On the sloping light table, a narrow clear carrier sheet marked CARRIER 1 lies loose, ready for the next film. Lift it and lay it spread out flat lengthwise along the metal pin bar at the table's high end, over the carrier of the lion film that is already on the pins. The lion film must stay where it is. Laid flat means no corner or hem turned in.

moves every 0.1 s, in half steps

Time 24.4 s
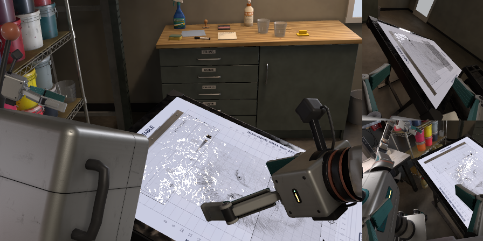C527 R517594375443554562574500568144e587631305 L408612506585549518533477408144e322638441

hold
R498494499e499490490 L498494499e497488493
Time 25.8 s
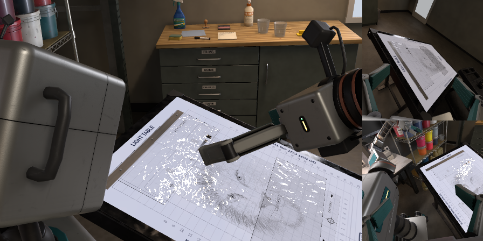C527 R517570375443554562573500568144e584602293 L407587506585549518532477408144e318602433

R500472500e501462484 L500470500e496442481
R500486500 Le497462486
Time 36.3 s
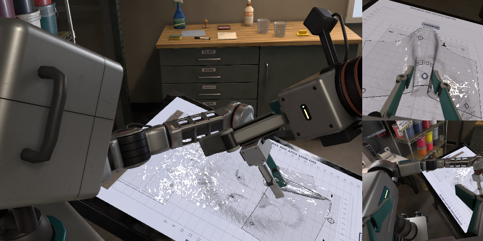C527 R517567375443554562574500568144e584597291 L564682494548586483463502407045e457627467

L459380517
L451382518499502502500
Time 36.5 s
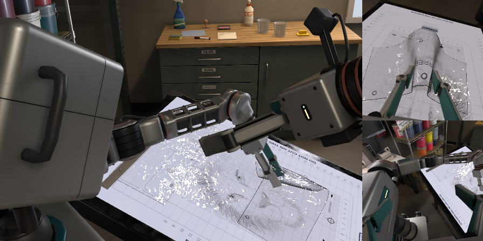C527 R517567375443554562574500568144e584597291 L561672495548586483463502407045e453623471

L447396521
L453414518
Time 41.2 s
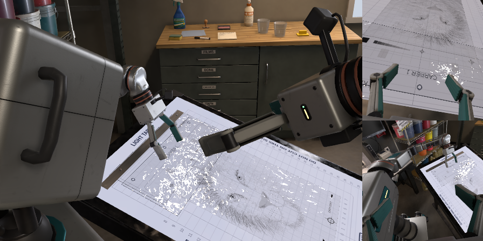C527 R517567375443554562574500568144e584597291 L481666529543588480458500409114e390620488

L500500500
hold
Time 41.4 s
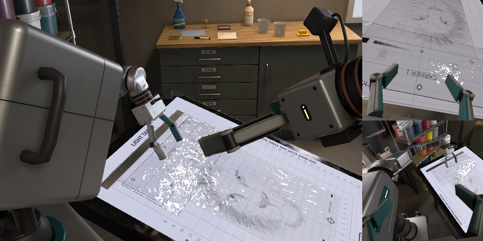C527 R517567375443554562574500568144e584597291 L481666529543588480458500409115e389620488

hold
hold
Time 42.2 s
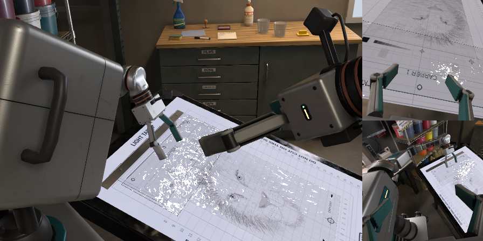C527 R517567375443554562574500568144e584597291 L481666530543588481459500409114e389620488

L479496508500498500500
L472494511
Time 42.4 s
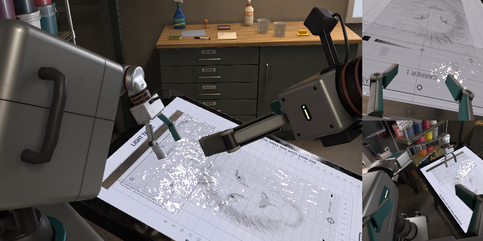C527 R517567375443554562574500568144e584597291 L479665530543588481459500409114e388620488

L468492513502498501500
L464490515
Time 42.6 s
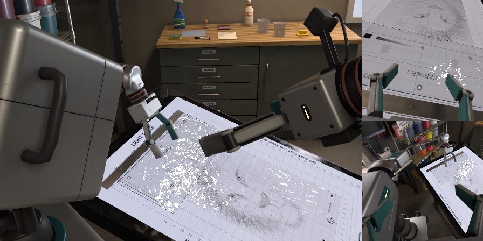C527 R517567375443554562574500568144e584597291 L477665531543588481460500409114e386619488

L464490515
L469492516
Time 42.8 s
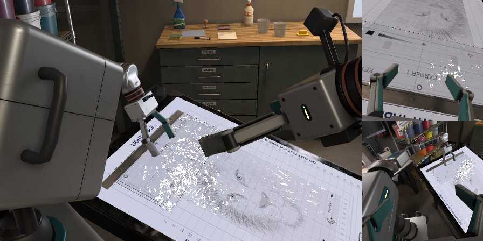C527 R517567375443554562574500568144e584597291 L474664532543588482460501408114e385619487

L473492516500500500500
L479494515
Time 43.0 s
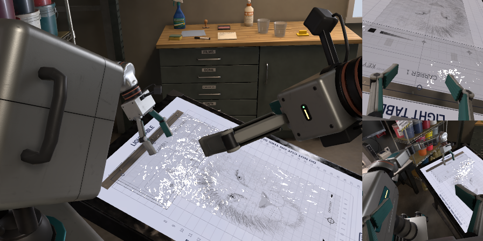C527 R517567375443554562574500568144e584597291 L472663533543588482460500408114e384618487

L483496513
L490500508
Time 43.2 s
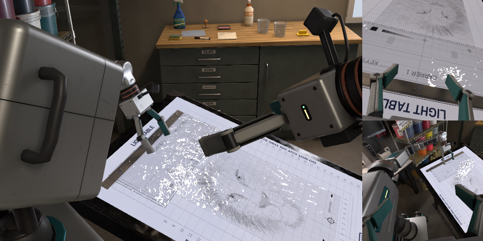C527 R517567375443554562574500568144e584597291 L470662534544588482460500408114e383618487

hold
L498502503
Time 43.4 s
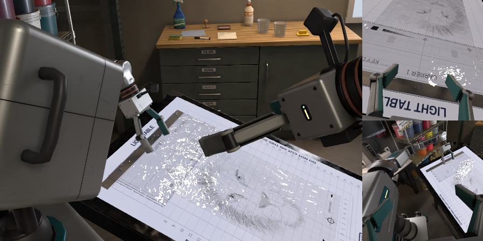C527 R517567375443554562574500568144e584597291 L470662535544588481460500408114e383618487

hold
hold
L503486499500500500529
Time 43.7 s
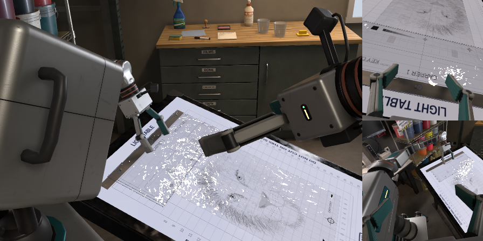C527 R517567375443554562574500568144e584597291 L470662535544588481460500408114e383618487

L508468495
L510444488
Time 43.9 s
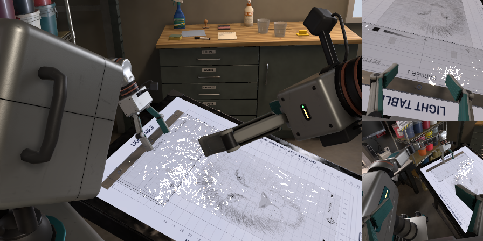C527 R517567375443554562574500568144e584597291 L470659535544588481460500408120e384617487

L508424479
L497412467
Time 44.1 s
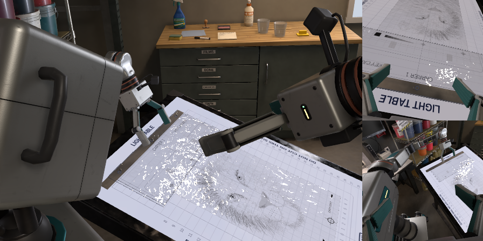C527 R517567375443554562574500568144e584597291 L471653533544588482460500408143e384615487

L483404456
L468404446
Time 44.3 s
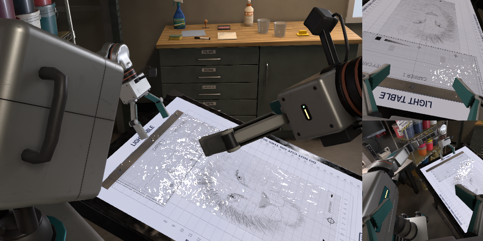C527 R517567375443554562573500568144e584597291 L469645529544588482460501408143e382612487

L458406443500500500500
L457418445
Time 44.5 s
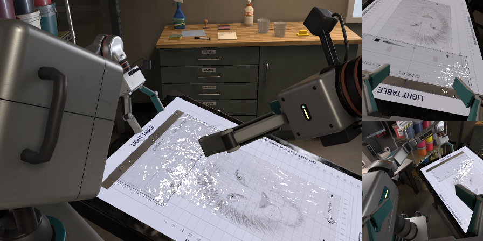C527 R517567375443554562573500568144e584597291 L466637524544588482461501408143e378610486

L463432453
L477456469
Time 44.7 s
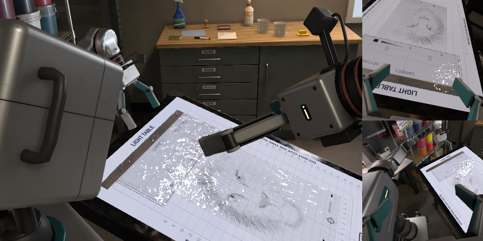C527 R517567375443554562573500568144e584597291 L463632520544588483461501408143e374609485

hold
L496494495
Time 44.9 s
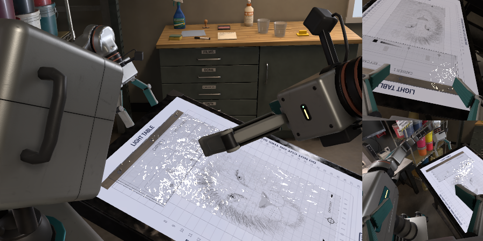C527 R517567375443554562574500568144e584597291 L462630519544588482460501408143e373608484

L498498499
hold
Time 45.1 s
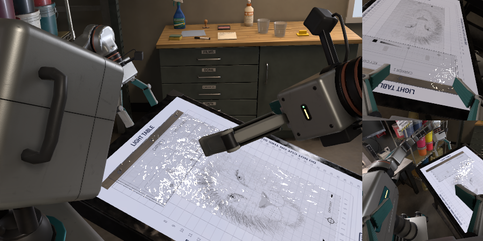C527 R517567375443554562574500568144e584597291 L462630519544588482460501408143e373608484

hold
hold
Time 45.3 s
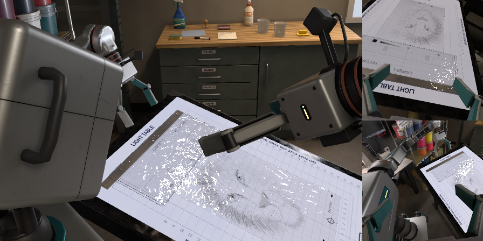C527 R517567375443554562574500568144e584597291 L462630519544588482460501408143e373608484

hold
hold
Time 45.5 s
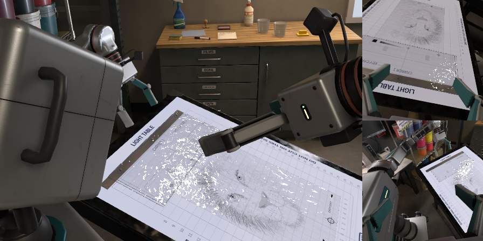C527 R517567375443554562574500568144e584597291 L462630519544588482460501408143e373608484

hold
hold
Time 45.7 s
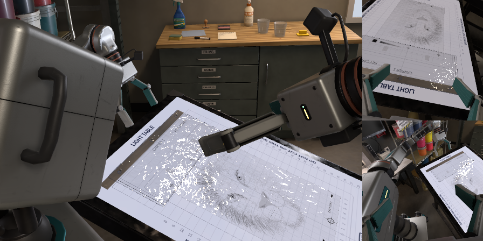C527 R517567375443554562574500568144e584597291 L462630519544588482460501408143e373608484

done
